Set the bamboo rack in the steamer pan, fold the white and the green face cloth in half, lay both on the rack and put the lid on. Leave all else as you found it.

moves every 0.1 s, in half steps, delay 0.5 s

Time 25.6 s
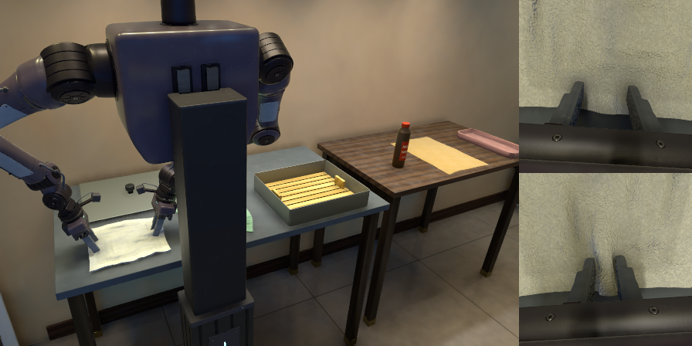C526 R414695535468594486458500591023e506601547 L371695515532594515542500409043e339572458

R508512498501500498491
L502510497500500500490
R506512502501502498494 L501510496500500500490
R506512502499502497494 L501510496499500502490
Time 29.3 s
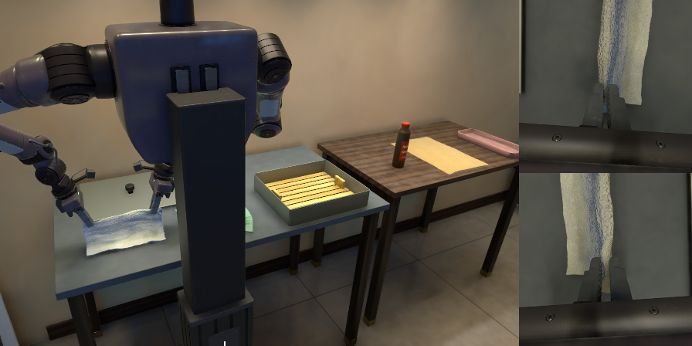C526 R412677540469594485458500591009e508597552 L368677520532594514542500409004e335563454

R489518531502500501521 L487516527501500503526
R494508520 L492506516
R499502509 L496502509
hold
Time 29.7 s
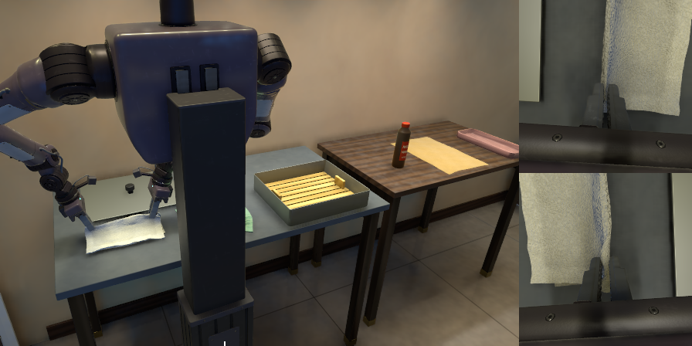C526 R407689552469594485458500591009e497597552 L363690532532594514542500409004e341572469

hold
L504498498500500500500
hold
R504498498
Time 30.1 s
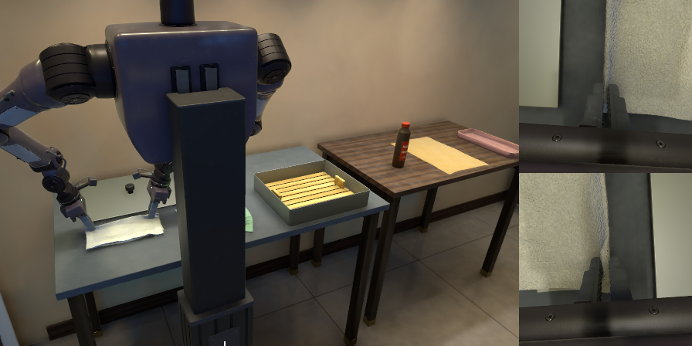C526 R405693557469594485457500590011e493596551 L361692537532594514542499409005e343574473

L504498498
hold
hold
R501486503 L501486503
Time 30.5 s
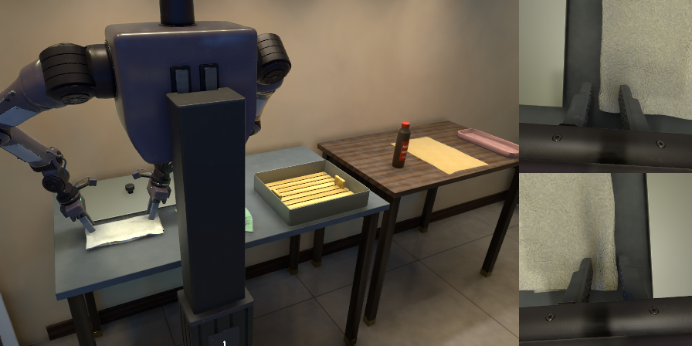C526 R404693558469594486457500590030e493596552 L360693538531594514542500409030e343575473

R500470507 L499470509
R498454511 L498454511
R497444508e503480521 L499442509
R499432504 L499432504
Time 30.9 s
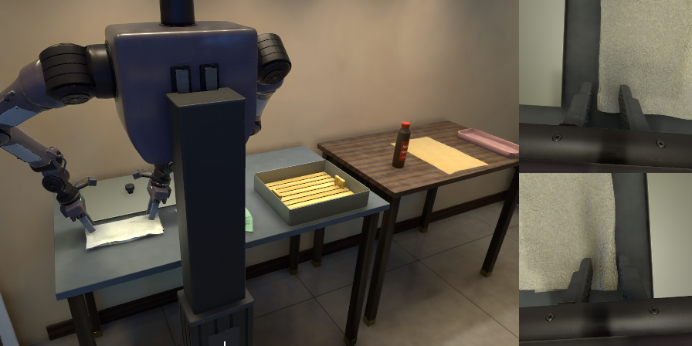C526 R404693558469594486457500591030e493596552 L360693537531594514542500409030e343574473

R502430501 L502428501
R503442499 L504442498
R504462498 L503462499
R501482498 L502482501e498488506
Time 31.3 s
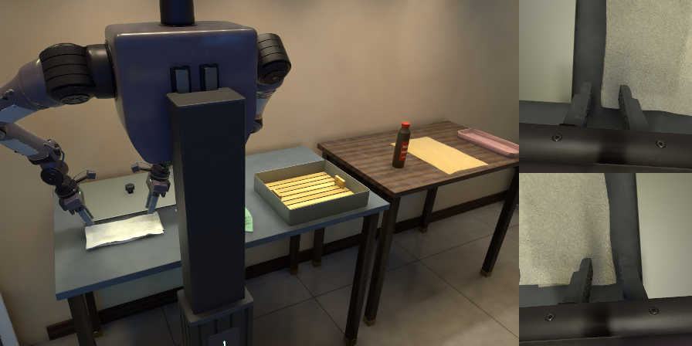C526 R403684560469594486458500591030e495593555 L359684539531594514542500409030e340570471

R502494501 L503494499
R503498499
hold
B500499500
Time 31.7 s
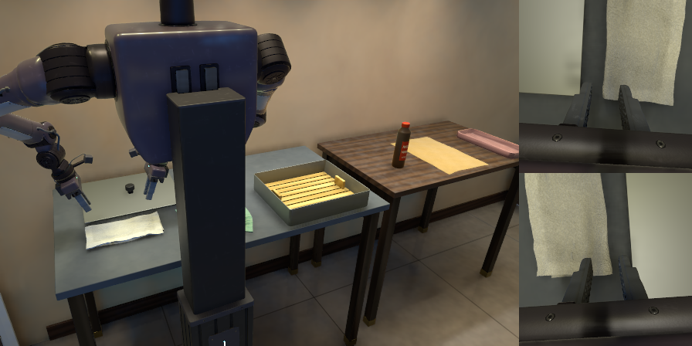C526 R404672560469594486458499591030e498590558 L359672540531594514542500409030e337564467

B498493500
B495481500
B492468499
B489456499
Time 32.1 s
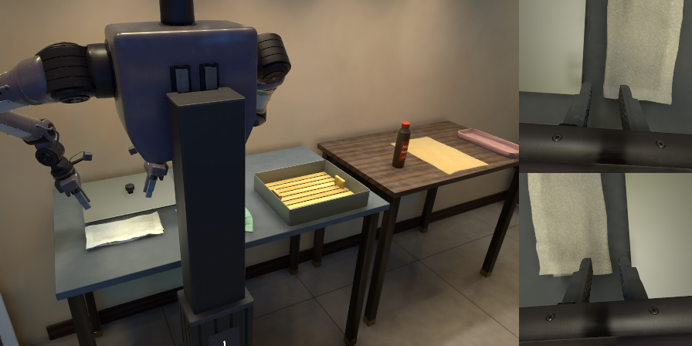C526 R403671561469594486457500591030e498590558 L359671540531594514542500409030e337563467

B487447499
B486442499
B485441499
B486444499
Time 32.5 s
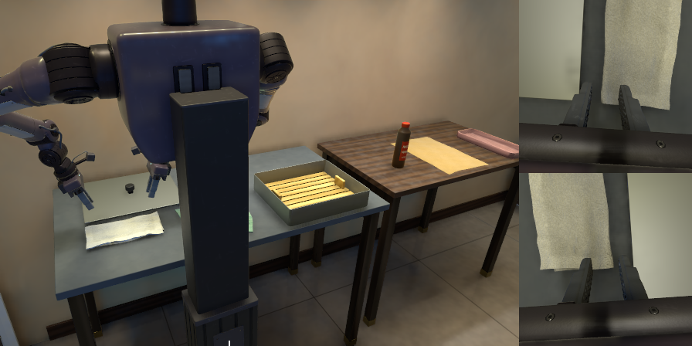C526 R410671562469594486457500591030e506590560 L365672541532594514542500409030e345563469

B487449499
B489458499
B492468500
B496480500
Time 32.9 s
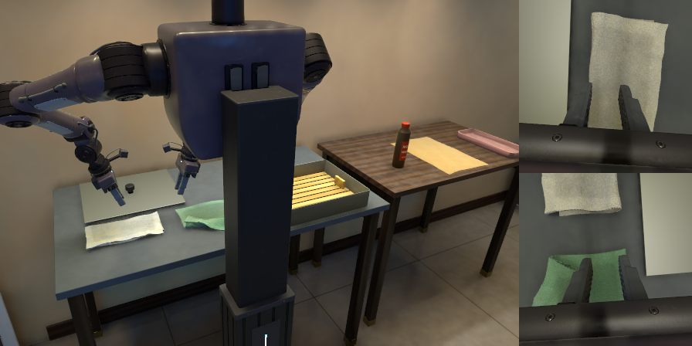C526 R438671568469594486458500591030e531590565 L393671548531594514541500409030e370563475

hold
hold
hold
hold
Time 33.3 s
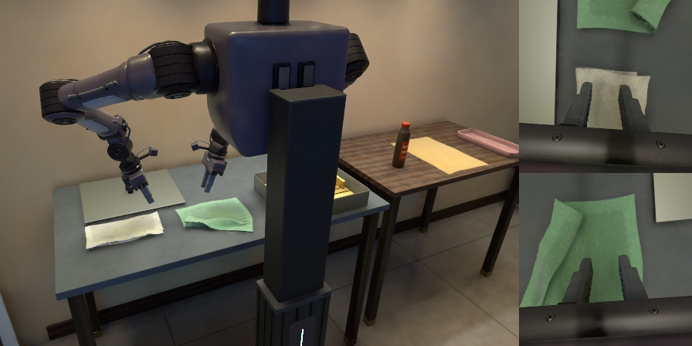C526 R457671572468594486458500591030e550590569 L413671552531594514541500409030e389563480

hold
hold
hold
hold
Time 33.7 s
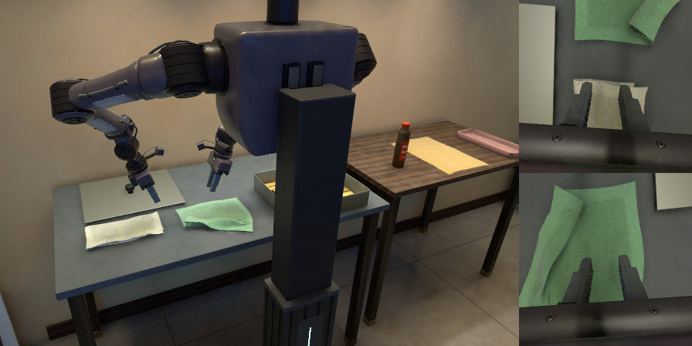C526 R458671573469594486458500591030e552590570 L414671552531594514541500409030e391563480

hold
hold
R503498499
R510496507502500501500
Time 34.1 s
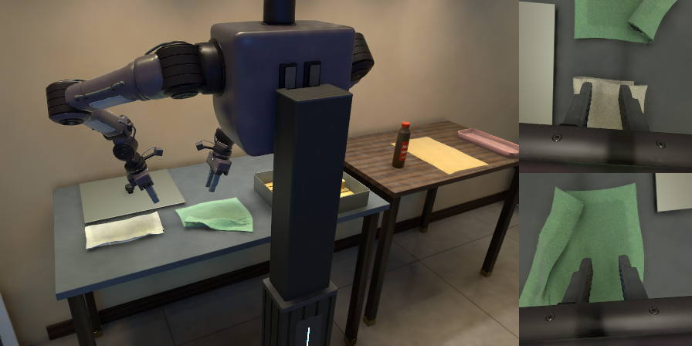C526 R459671573469594486458500591030e552590570 L414671552531594514541500409030e391563480

R522490524503500502500e514478522
R540482541505498503500e527456539
R560478554504498501500e540440548
R576478555e550430548 L503498499
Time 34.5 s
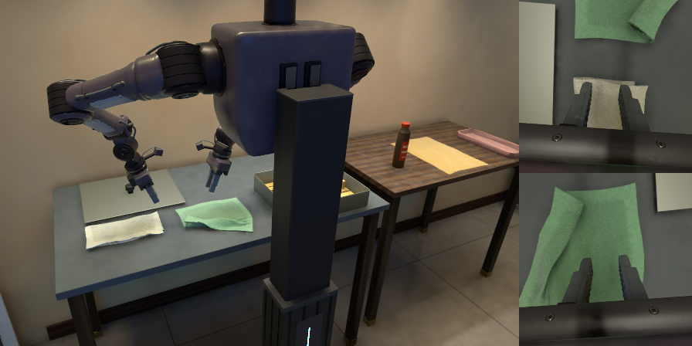C526 R458671573469594486458500591030e552590570 L413671552531594514541500409030e391563480

R586478548498502499500e557428540
R585478535496502499500e552434530
R570482520494502498500e540448519
R544490510496502499500e522470510
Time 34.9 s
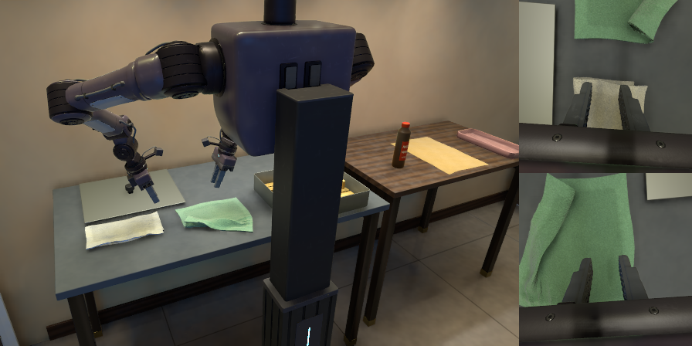C526 R466668581468594489457496590030e559582577 L414671552531594514541500409030e391563480

R519496503
hold
hold
hold
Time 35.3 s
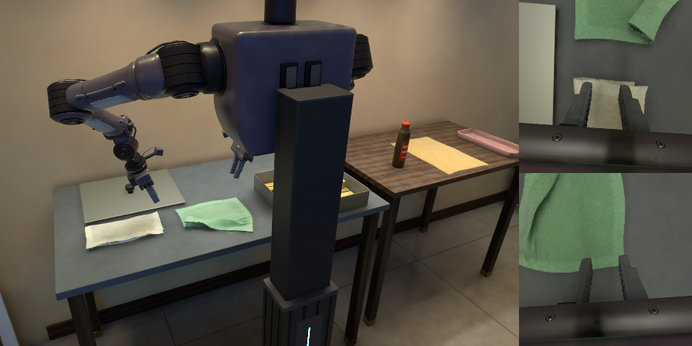C526 R481664589468594487458498591030e569570583 L414671552531594514541500409030e391563480

R502506497500500500504 L518498509500500500504
R504512498 L535496523
R504522498 L553496540
R504528498498500499500 L563496549
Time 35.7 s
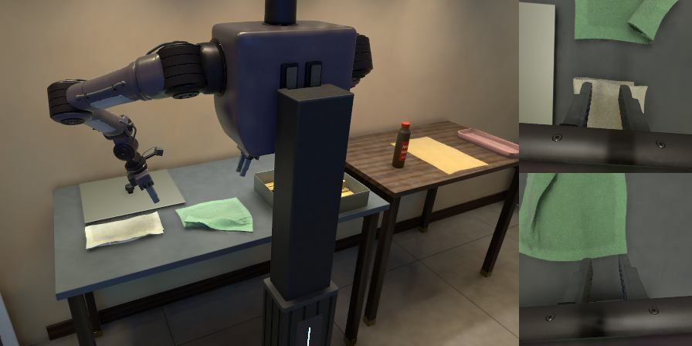C526 R485664590468594486459500591030e573566584 L414671552531594514541500409030e391563480

R504524498 L558496543
R501516498 L541496529
R501508498 L520498513502502501500
L506498502
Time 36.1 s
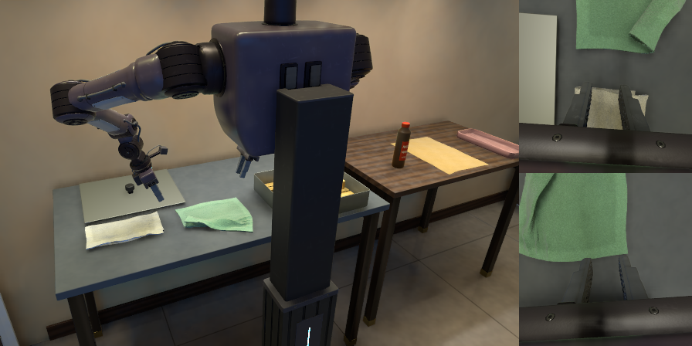C526 R485665590468594486459500591030e573567584 L418671556531594514541500409030e392564482

hold
hold
hold
hold
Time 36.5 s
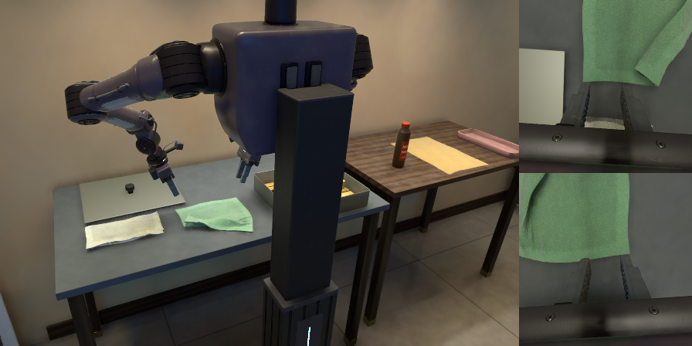C526 R485671590469594485459501591034e571569583 L429671565531594514541500409034e395567490

R495516497 L507516504
R486536496500502500500 L511536509
R479560496 L517560514
R473570497502502501500 L521572519500502500500
R479566496 L519566518
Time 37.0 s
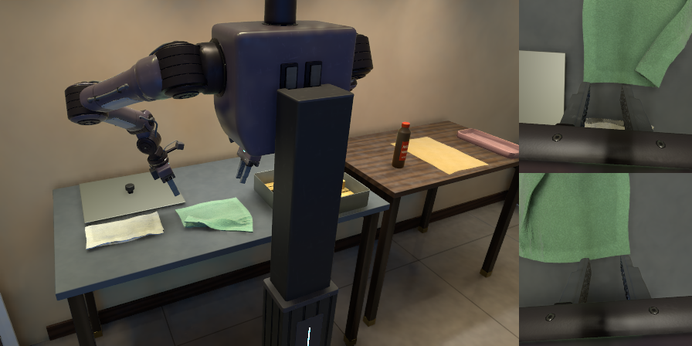C526 R485671590469594485459501591034e571570583 L429671565531594514541500409034e396567491

R485552497 L516552513
R491538496 L511538505
R493528496 L506526502
R497522498 L503522499
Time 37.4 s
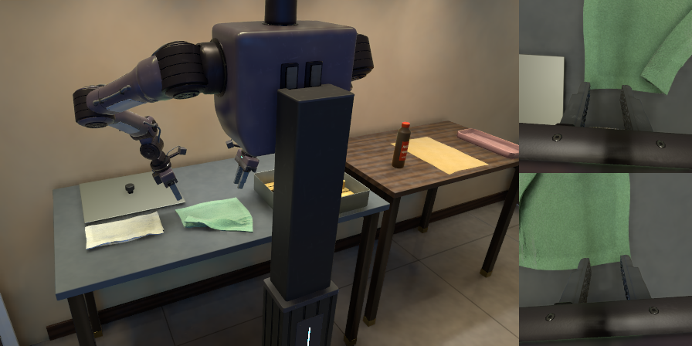C526 R482679590469594485460501592034e565574582 L431678567531594514541500409034e400571495

R499520497501502498466 L503520499500500500466
L503510499
R501504498500500500500
L503506499
